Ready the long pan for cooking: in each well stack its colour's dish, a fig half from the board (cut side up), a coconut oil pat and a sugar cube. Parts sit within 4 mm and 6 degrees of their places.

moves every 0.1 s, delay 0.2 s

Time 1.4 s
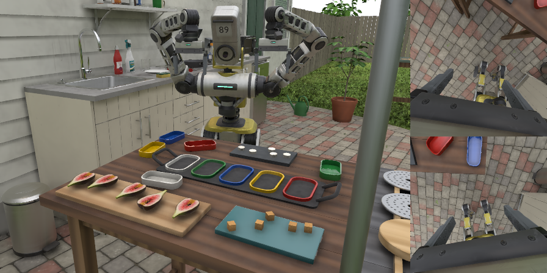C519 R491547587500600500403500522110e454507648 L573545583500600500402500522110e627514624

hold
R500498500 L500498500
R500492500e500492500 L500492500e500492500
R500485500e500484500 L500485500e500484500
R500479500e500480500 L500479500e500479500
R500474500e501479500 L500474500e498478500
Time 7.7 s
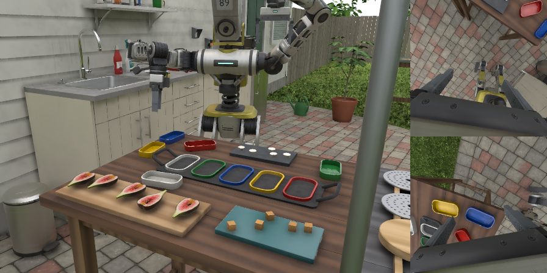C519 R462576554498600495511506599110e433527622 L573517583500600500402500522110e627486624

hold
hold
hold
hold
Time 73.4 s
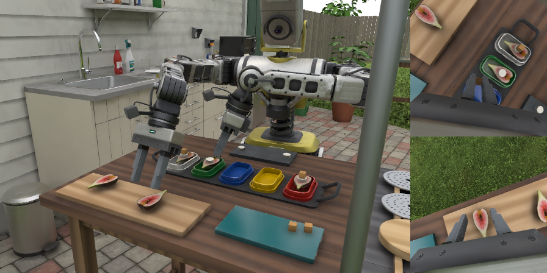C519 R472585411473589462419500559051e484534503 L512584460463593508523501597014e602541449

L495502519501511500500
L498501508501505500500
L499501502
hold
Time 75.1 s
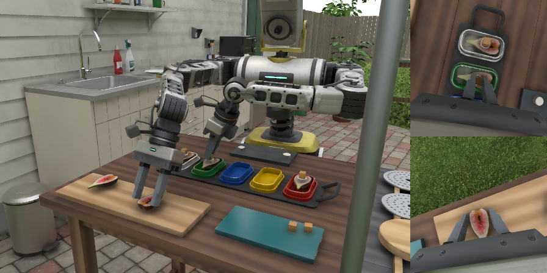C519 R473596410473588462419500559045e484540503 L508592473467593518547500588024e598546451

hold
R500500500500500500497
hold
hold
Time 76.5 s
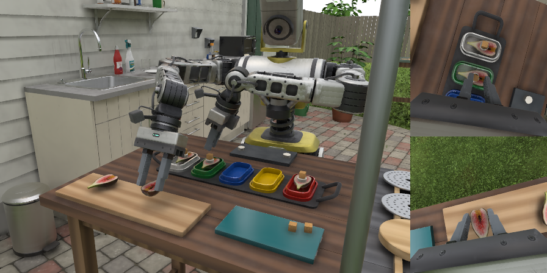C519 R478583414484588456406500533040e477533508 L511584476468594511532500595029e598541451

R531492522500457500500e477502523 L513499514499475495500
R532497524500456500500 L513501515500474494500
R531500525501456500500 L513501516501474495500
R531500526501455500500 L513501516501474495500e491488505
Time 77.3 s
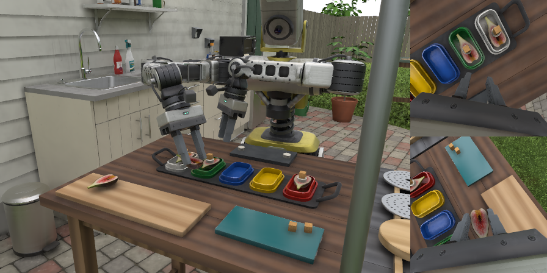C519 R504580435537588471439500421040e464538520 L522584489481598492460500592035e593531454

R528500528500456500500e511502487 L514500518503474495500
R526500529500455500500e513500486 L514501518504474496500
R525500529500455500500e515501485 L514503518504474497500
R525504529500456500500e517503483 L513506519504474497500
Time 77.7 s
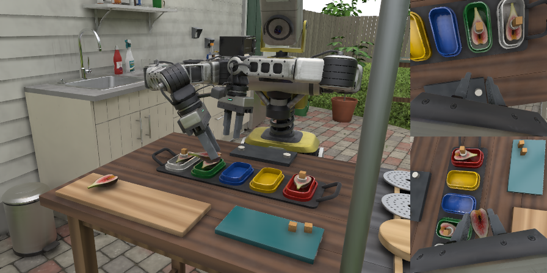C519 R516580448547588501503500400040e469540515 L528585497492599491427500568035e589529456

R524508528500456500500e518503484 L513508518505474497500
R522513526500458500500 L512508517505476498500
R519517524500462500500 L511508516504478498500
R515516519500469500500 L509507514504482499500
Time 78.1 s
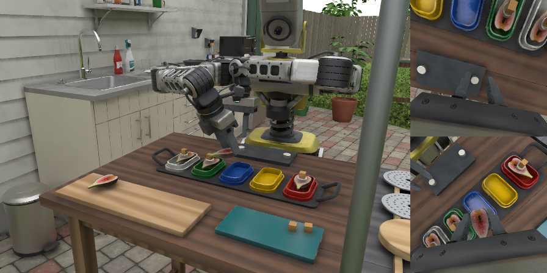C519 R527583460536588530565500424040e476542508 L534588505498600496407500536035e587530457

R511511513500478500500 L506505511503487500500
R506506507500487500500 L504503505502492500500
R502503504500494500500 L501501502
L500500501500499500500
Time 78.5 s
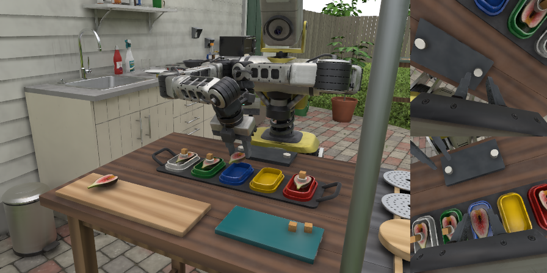C519 R532589466523588541588500452040e481545505 L537590509500600500401500515035e587532457

hold
hold
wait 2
R500506500 L500508500
R501512500e500501500 L500517500
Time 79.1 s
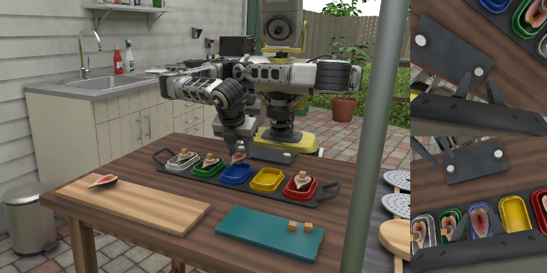C519 R532589467522588541588500453040e481545505 L537590509500600500401500514035e587532457

R500515500e500502500 L500521500
R500513499e501507500 L500519500
R500510499e501507500 L500514500
R500506500e500502500 L500508500500500500497
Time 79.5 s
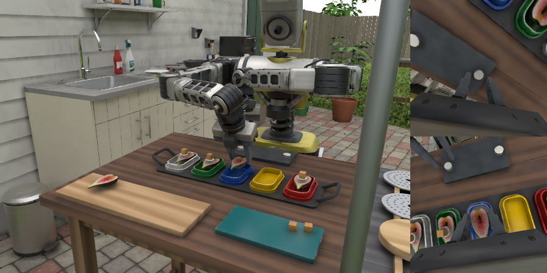C519 R532594467522588542588500453040e481547505 L537597509500600500401500515035e586536457

R500503500 L500504500
R500501500500500500503 L500502500500500500497
hold
R500500500500500500504 L500500500500500500497
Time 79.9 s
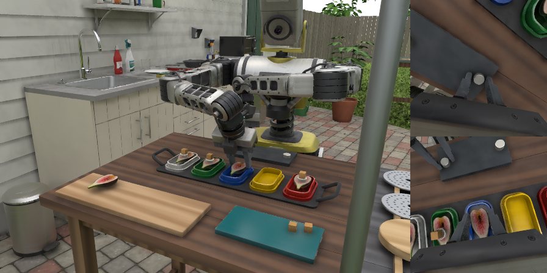C519 R532596466523588541588500453040e481547505 L537600509500600500401500515029e586537457

hold
L500500500500500500497
hold
L500500500500500500497
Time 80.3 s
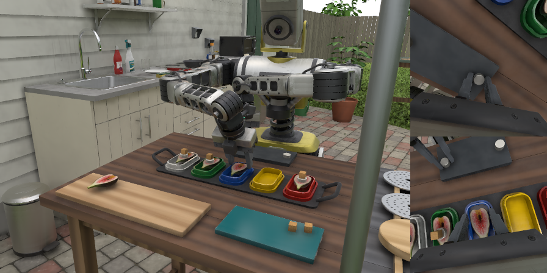C519 R532596466523588541588500453046e481547505 L537600509500600500401500515023e586537457

hold
hold
R500494500 L500494500
R499487500500501500500 L500488499
R494480498500507500500 L499480496
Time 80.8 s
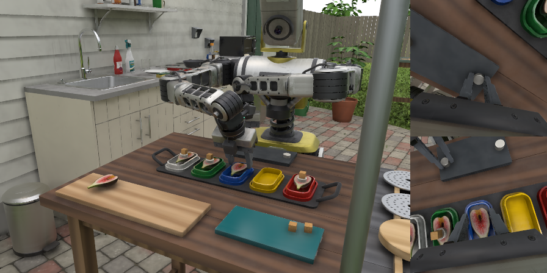C519 R532595466523588542588500453046e481547505 L537599509500600500401500515023e586537457

R488477496499514500500 L498475493500501500500
R480479492499524501500 L498474488500503500500
R472483489499534501505 L498475483500504500500
R466491487500540501500e470495526 L497482479500504499500
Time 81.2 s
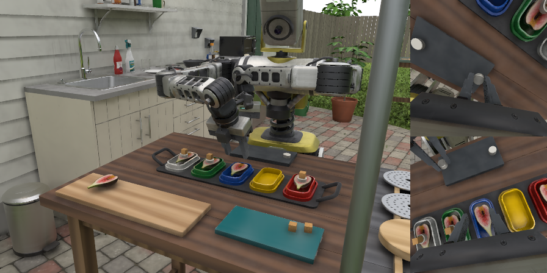C519 R527586464530589535576500435046e476543509 L537589506500600500401500517023e589532456

R462497486500543501500e471497529 L496490478500504499500
R461500485500544501500e474497531 L497496478500505500500
R460500485500544501500 L497499478500505500500
R459500485500544502500 L496500477500505500500
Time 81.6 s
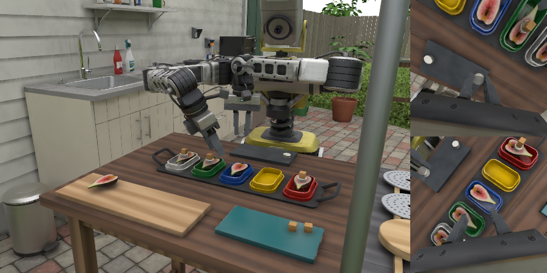C519 R508584458544590506512500401051e463542521 L535584495500600500403500524023e593530454

R458501485500544502500 L496500477500505500500
R458501485500544502500e487496523 L497500477499504500500
R457500486501544501500e490492520 L497500478499504500500
R456500486501544501500 L497501478500505500500
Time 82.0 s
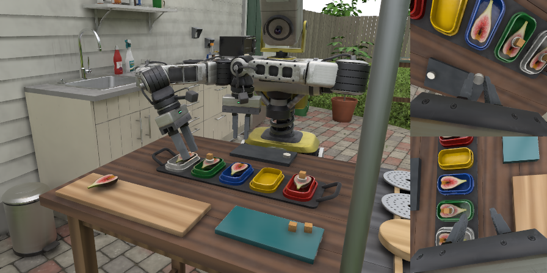C519 R490584451536591478447500415051e456541533 L533584485500600500405500531023e597531452

R456500487501544501500 L496501478500505500500
R456500488501544501500 L496501478500505500500e506499498
R455501489502544501500 L497502478500504500500
R455500489502544500500 L497504477500504500500
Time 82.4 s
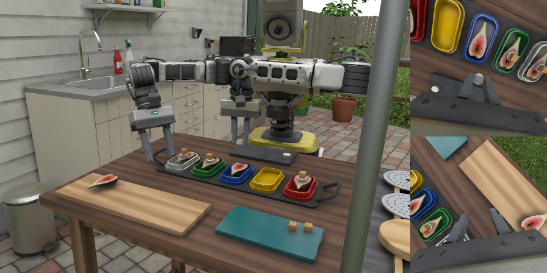C519 R470584446513591462406500467051e454538538 L532584476500600500408500538023e599532451

R455500489501544500500e505491490 L497507477500505500500
R457503491501543500500 L497508479499505500500
R461503492501539500500 L497507481499504501500
R469503494501531500500 L497505484500503501500
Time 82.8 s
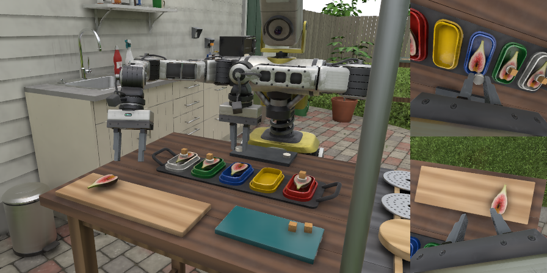C519 R452584442491592463403500524051e456535534 L531587467501600500410501544023e601534451

R478502496501523500500 L498504489500502500500
R487501499500513500500 L499502494
R495501499500505500500
L500500499
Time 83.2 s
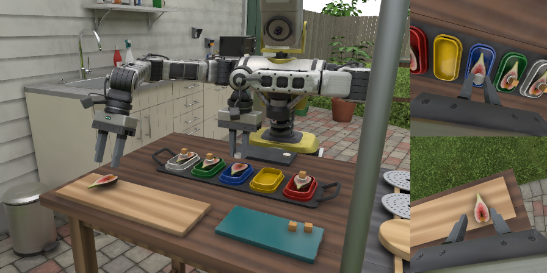C519 R442585440479593469418500557051e459535529 L530589462500600500412500547023e601536450

R500500500
hold
R500500500
hold
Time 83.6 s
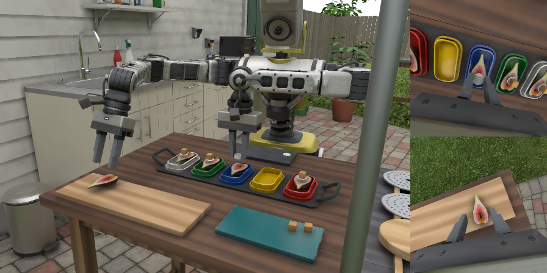C519 R441585440478593470419500558051e459535528 L530589461500600500412500547023e601536450

hold
R500509500 L500506501
R500517500 L500512501
R499520500 L500515500
R500518500 L500514499
R500514501 L500510500
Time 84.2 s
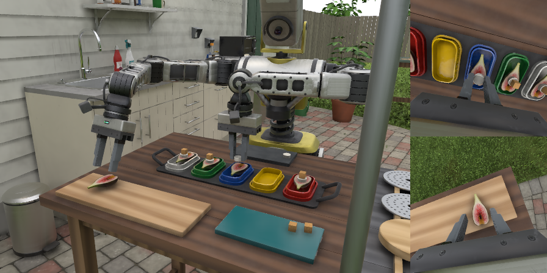C519 R441591440478593470419500558051e459538528 L530593462500600500412500547023e601538450

R500509501500501500497 L500506500
R500505500500501500496 L500503500500501500500
R500502499500500500497 L500501500500501500509
hold
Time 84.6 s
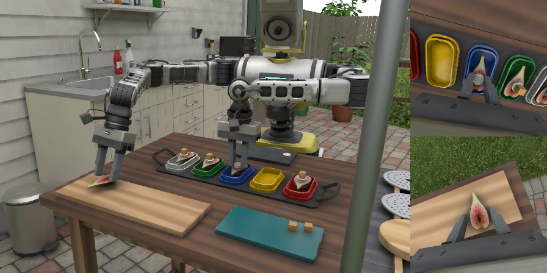C519 R441596440478593470419500559047e459540528 L530596462500600500412500547023e601540450

R500500500500500500497
L500500500
R500500500500500500497
hold
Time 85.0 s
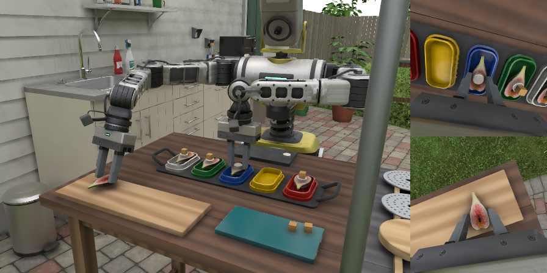C519 R441596440478593470419500559043e459540528 L530596461500600500412500548032e601540450

hold
R500500500500500500497
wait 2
R500494500 L500494500e501493500
R502487501 L500487499
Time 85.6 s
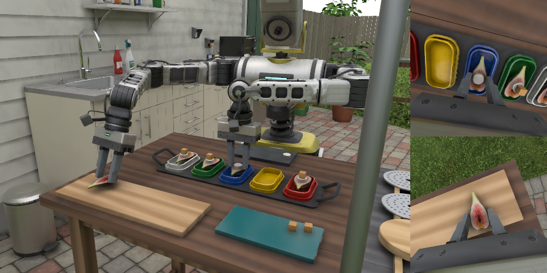C519 R441596440478593470419500559040e459540528 L530596461500600500412500548032e601540450

R511479502 L502481493
R521476503500499500500 L504478486498499501500
R535474503500498500500e500483503 L507480477497499502500
R549476505500498500500 L510485468496499502497
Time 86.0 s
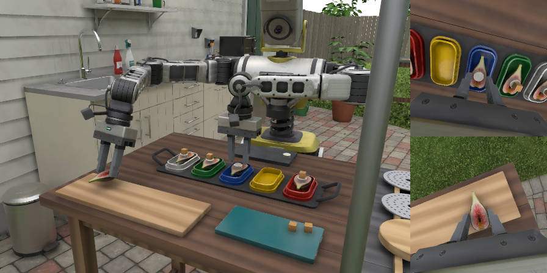C519 R445589440478593470419500558040e458536529 L530590459500600499412500548032e602535450

R558484507500498500500 L512492461495499503496
R562492507500498500500 L512498459494499503497
R564497507501498500500 L513500458494499503500
R564499507501498500500e512492484 L513500458494499503497e516498498
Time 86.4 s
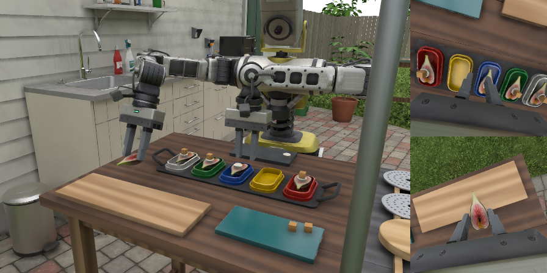C519 R467581443479593469417500556040e459531529 L534584444496600492411500546026e610534448

R565500507500497500500e515492481 L513500458494499503500
R564501508e518492479 L512499458493499503500
R564501507500498499500 L513500458494498503500
R564500507500497499500 L513500458494498503500
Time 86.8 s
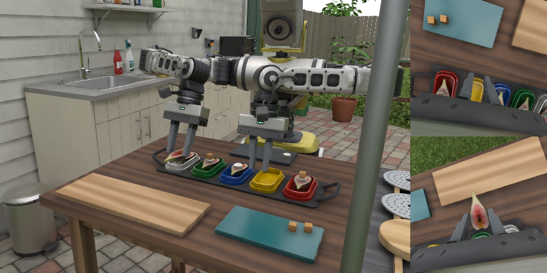C519 R496580446479592468415499553040e466527521 L540584426491598483411500545023e617534447

R564500507 L513500458494499503500
R563501508500498500500e534494473 L512501459494499502500
R560507507501497500500e536498474 L512506460494499502500
R555515506e537503476 L511510464494499503500
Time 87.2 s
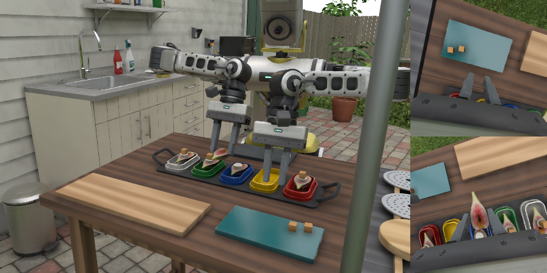C519 R528581449481593467413500550040e479525509 L546584405487596473410500543023e620535447

R544519505500499499500 L509510471495499502500
R532517504 L506507479496499501500
R518511502500499500500 L503504488498500501500
R508505501500499500500 L501502495
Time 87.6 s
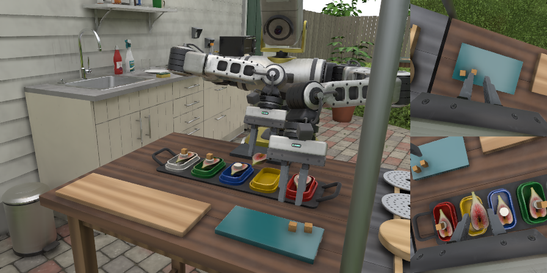C519 R546587451482593467412500548040e493528500 L550588392485593467409500541023e621538446

hold
R500501500
L500500500
R500500500
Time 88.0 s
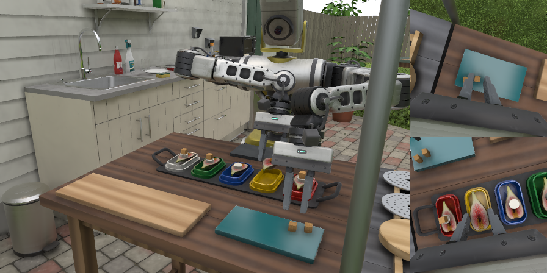C519 R550589452482593467412500547040e494529499 L551589390484593466409500542023e621539446

hold
hold
hold
R500506500 L500508500
R500512500 L500517501500499500500
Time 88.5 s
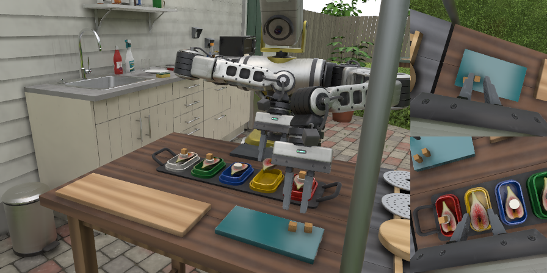C519 R550589452482593467412500547040e494529499 L551589390484593466409500542023e621539446

R500514500 L500521501
R501513500 L500519500
R501510500 L500514500
R500506500 L500509500
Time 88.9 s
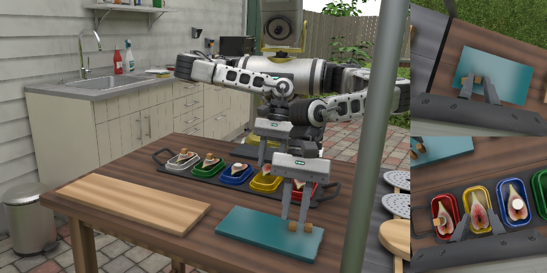C519 R550595452482593467412500547040e494532498 L551597390485593466409500541023e621543446

R499503500
R500501500500500500503 L500501500
hold
R500500500500500500504 L500501500500500500497
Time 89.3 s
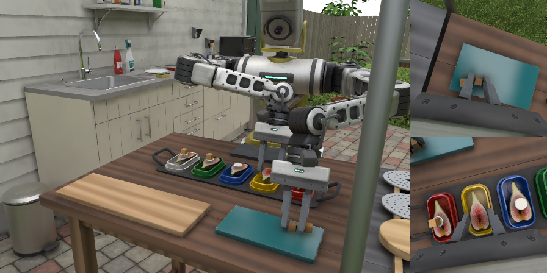C519 R550597452482593467412500547043e495533498 L551599390485593466409500541023e621544446

L500500500500500500496
L500500500
L500500500500500500497
hold
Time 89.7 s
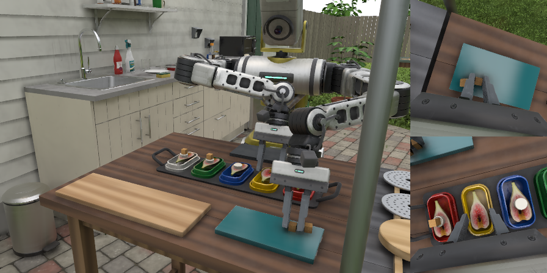C519 R550596452482593467412500547047e494533498 L551599390485593466409500541019e621544446

L500500500500500500497
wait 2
R500494500 L500494500e500493499
R501487501 L499488502500501500500
R503480507501500499500 L496480511500507500500
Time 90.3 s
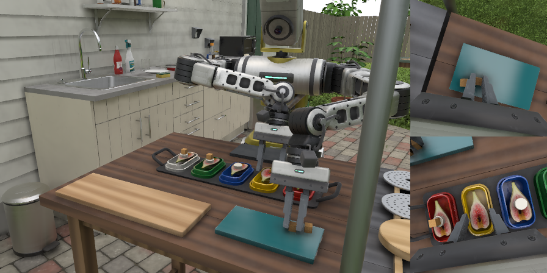C519 R550596452482593467412500547047e494532498 L551598390485593466409500541015e621543446

R507477513503500498500 L492475522500515500500
R512479522506500497500e501487502 L487473538500526500500
R517484531508500496497 L482476553500535500500
R519492536508500496500 L478483563500541500500
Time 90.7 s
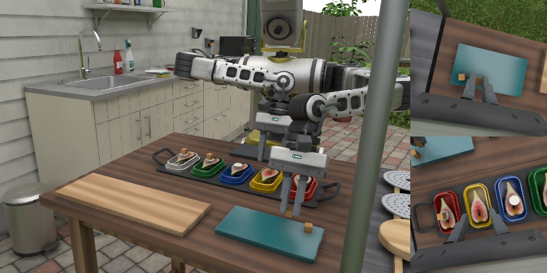C519 R552587456484594470412500547047e494527499 L548590397479593469417500555015e625538446

R520498539509500496497 L477491569500545500500
R521501540510500495500 L477497571501547500500e499500500
R522502539510500495497 L478499570501547500500
R520507537510500495500e508506496 L479501568500545500500
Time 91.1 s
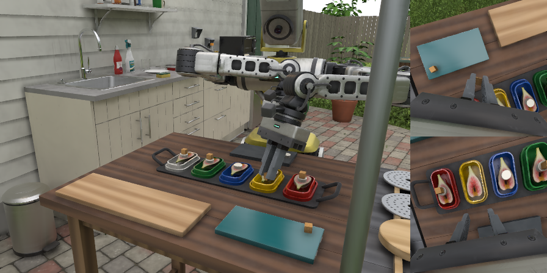C519 R561584472491598483412500547041e496528499 L539583426465593487466501594015e629538447

R518512535509500495497 L482504563500541500500
R515512528507500496500 L486504550501533500500
R511509520505500497500 L490504536501524500500
R506506511 L494503520500513500500
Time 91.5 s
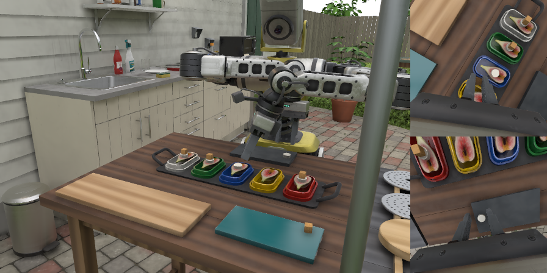C519 R570588489498600497412500547035e499531497 L530584456465593513535500594015e621540446

R503503505 L498502509500506500500
R501501501501500500500 L500501503
R500500500
hold
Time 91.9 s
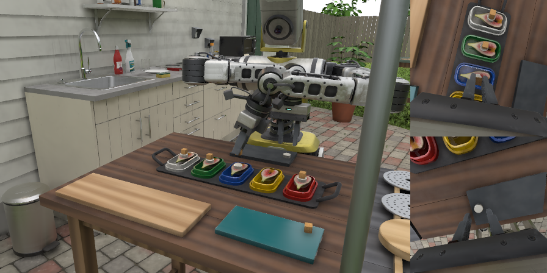C519 R572590493500600500412500547035e500533496 L529585462467593518548500588015e618541447

hold
hold
R500509500 L500506499500500500497
R500517500 L499512499
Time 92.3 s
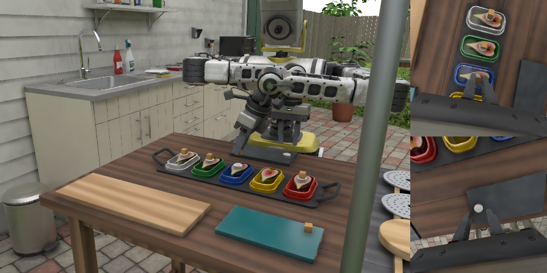C519 R572590493500600500412500547035e500533496 L529585462467593518548500588015e618541447

R500520500 L499515500
R500519500 L500513501
R500514500 L500510500
R500508500 L500506499
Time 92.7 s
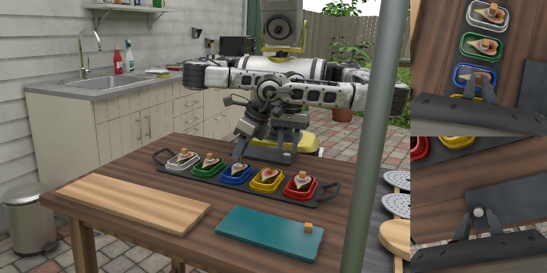C519 R572599493500600500412500547035e500537496 L528591462467593518548500588014e618544447

R500504500 L500503500
R500502500500500500485 L500501500500500500509
L500500500
hold
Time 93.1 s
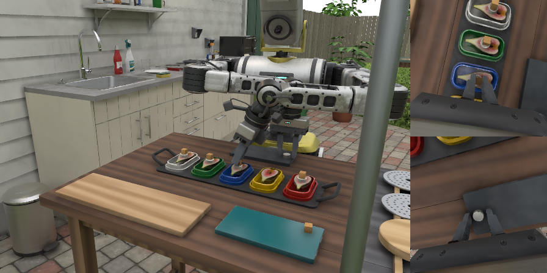C519 R572601493500600500412500547023e500538496 L528592462467593518548500588023e618545447

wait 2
R500500500500500500497
R500500500500500500497
R500500500500500500497
hold
R500499500 L500499500
R500494500 L500495500
R499488499 L501489498500499500500
R497481495 L504484491500493499500
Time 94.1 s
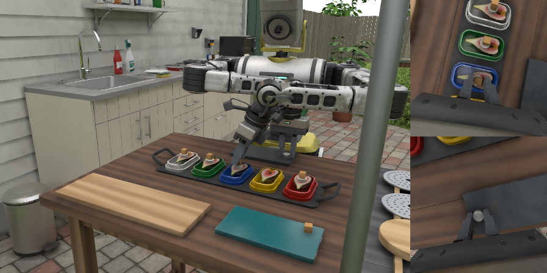C519 R572599493500600500412500547023e500538496 L528591462467593518548500588023e618545447

R494475489e498494502 L507482480500486498500e509485500
R490473481e491485505 L512486466499478498500e514484499
R486475474 L517492455499469497503
R484482469 L522498447500463496500
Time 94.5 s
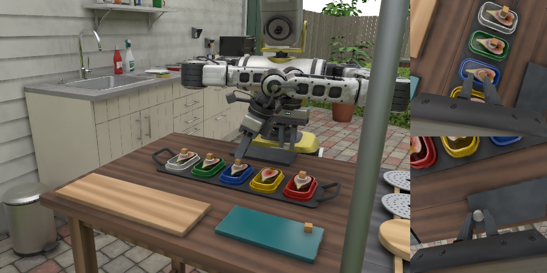C519 R569589488500600500412500547023e498533497 L531585453466593510529500596023e622539446

R483491468 L524501442500461496500
R482496467 L524500440500460496500
R482499466 L524500441501459496500
R482501466 L525501442502459496500e498493501
